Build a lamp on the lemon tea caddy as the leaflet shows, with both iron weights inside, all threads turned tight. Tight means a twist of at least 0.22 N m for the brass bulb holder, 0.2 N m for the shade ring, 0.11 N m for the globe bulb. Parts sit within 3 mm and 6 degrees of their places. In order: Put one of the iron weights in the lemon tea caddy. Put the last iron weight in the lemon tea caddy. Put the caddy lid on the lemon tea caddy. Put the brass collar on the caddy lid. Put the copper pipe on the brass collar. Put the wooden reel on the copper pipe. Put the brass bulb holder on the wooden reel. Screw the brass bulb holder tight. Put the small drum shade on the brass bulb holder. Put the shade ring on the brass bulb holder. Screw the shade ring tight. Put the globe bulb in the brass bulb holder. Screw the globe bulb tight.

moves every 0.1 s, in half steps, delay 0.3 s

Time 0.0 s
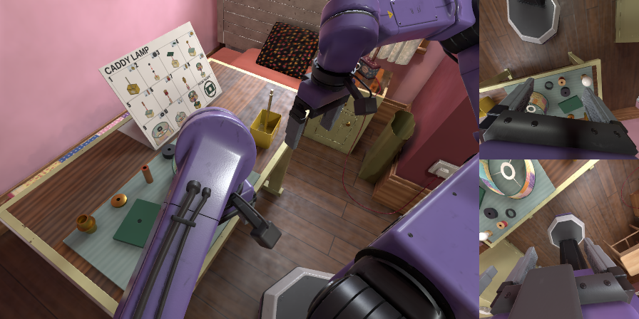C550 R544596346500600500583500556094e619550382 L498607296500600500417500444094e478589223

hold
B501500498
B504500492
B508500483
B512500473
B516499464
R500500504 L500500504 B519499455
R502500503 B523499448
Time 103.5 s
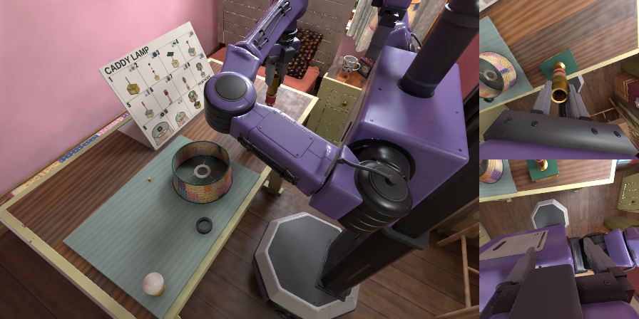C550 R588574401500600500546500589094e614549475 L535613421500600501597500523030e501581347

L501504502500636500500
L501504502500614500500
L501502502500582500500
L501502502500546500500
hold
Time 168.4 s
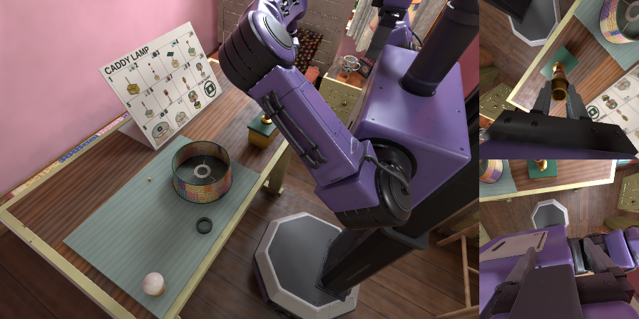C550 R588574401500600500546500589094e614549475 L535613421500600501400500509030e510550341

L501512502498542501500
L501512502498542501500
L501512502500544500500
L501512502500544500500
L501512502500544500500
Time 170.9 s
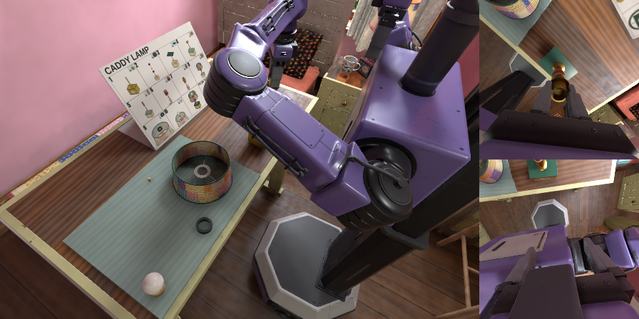C550 R588574401500600500546500589094e614549475 L534613421500600501499499600030e503565343

L503512501500544500500
L503512501500542500500
L503512501500542500500
L503512501500542500500
L503512501500542500500
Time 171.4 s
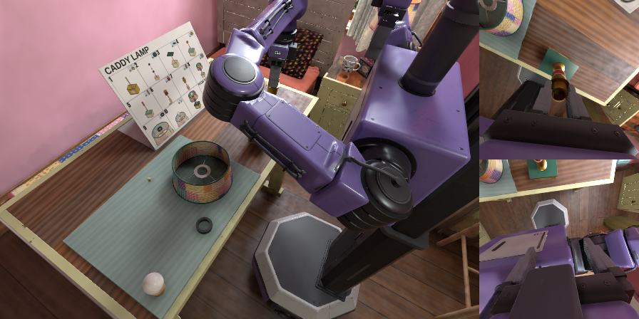C550 R588574401500600500546500589094e614549475 L534613421500600501529499596030e502568344

L503512501500542500500
L502512499498544501500
L502512499498544501500
L502512499500544500500
L502512499500542500500
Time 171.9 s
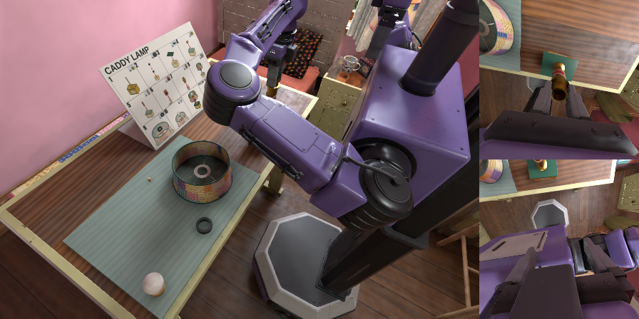C550 R588574401500600500546500589094e614549475 L535613421500600501555500584030e502571345

L502512499500542500500
L502512499500542500500
L502512499500544500500
L502512499499544498500
L502512499497540499500
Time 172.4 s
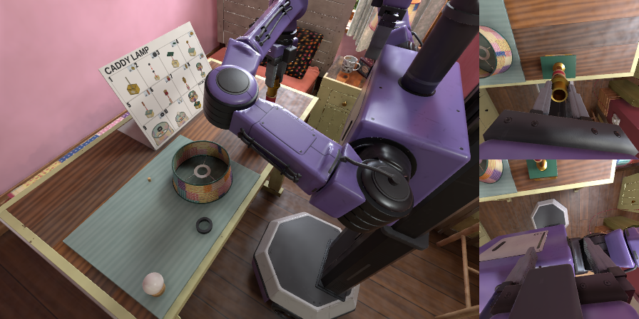C550 R588574401500600500546500589094e614549475 L535613421500600501577500564030e501574345

L502512499497532499500
L500512500500524500500
L498500501500492500500
hold
hold
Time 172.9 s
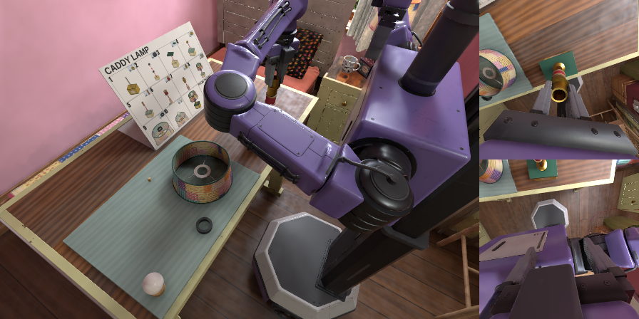C550 R588574401500600500546500589094e614549475 L535613421500600500590500543030e501576346

hold
hold
L502500499500498500511
hold
hold
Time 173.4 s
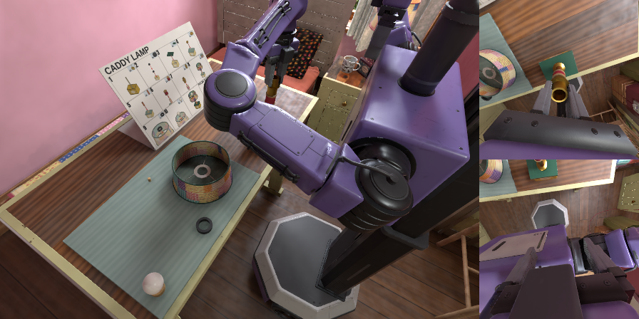C550 R588574401500600500546500589094e614549475 L534613421500600500588500547030e501575346

hold
hold
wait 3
L497488499
L499462498
L490440488500496500500e503460486
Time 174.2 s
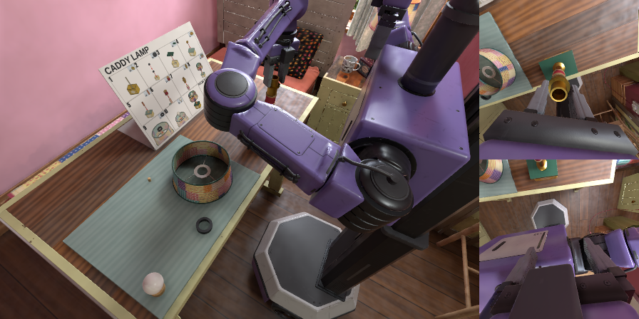C550 R588574401500600500546500589094e614549475 L535613421500600500588500547041e501575346

L476430466498486501500e494454468
L452442435498470501500
L432464403498456504500
L417490382496446505500
L409510370495442503500e457484364
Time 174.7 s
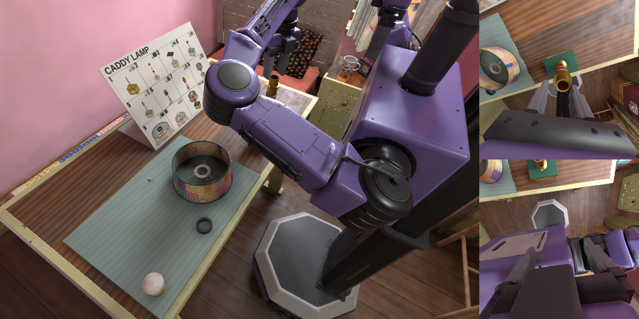C550 R588574401500600500546500589094e614549475 L531603417499600500585501553041e500568341

L408524369493442504500e463500363
L411536369492442503500e470512363
L412544371492442503500e481516365
L413550373492442503500e491522366
L414558375492442503500e499530371
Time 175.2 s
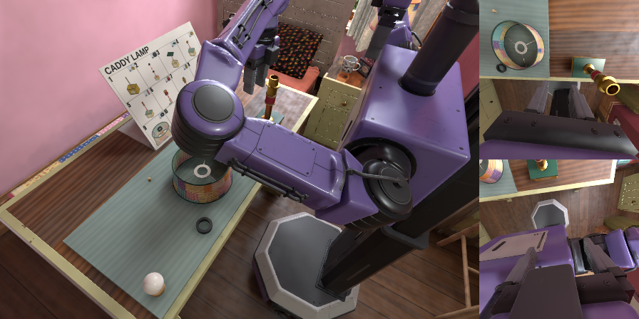C550 R588574401500600500546500589094e614549475 L514605392497600497558504581041e492565315

L415564376492444503500e507538375
L417572380493446500500
L420582385493448500500
L427594392493452500500
L437606403494458501500
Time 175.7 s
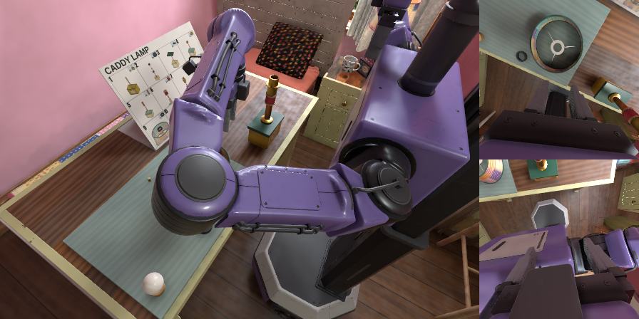C550 R588574401500600500546500589094e614549475 L496616367498600492522508597041e492571288

L449608423494466501500
L468598449496478500500e512550459
L483574473498488501500e506538480
L494544490e502526492
hold
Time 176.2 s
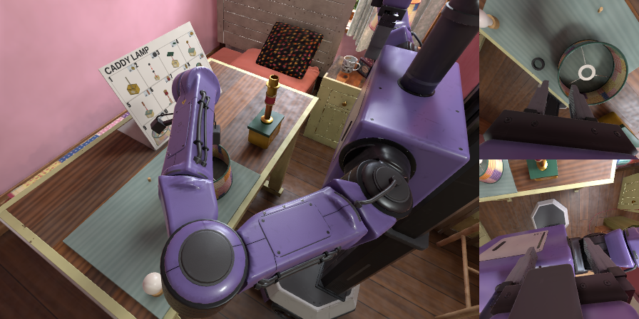C550 R588574401500600500546500589094e614549475 L484636349501599488494512599041e496582272

hold
hold
hold
L500516500
L500534500
L501552502
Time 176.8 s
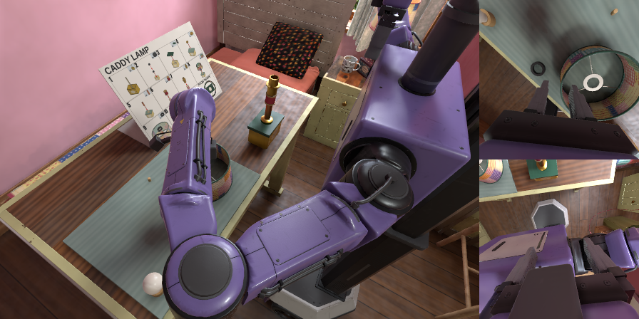C550 R588574401500600500546500589094e614549475 L483642347501599488492512599041e496585271

L501558502
L500554500
L500544500500500500500
L502528499
hold
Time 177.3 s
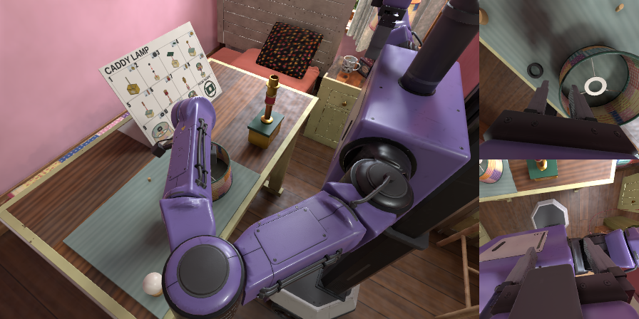C550 R588574401500600500546500589094e614549475 L483650347501599488492512599041e496588272

hold
hold
hold
L500500500500500500460
hold
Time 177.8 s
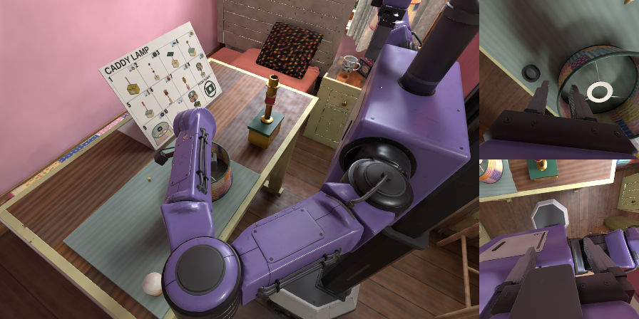C550 R588574401500600500546500589094e614549475 L483654347501599488492512599041e495589272

hold
hold
L500486500
L500462500
L503426505e501472502
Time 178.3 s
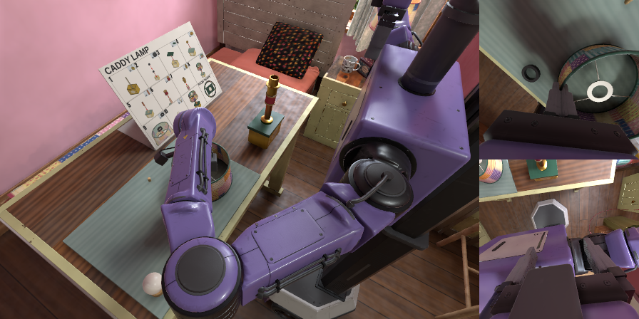C550 R588574401500600500546500589094e614549475 L483654347501599488492512599004e495589272

L508388509e500458504
L519360519e498444515
L527344528e497426525
L539342539e496418538
L547346548e497414552
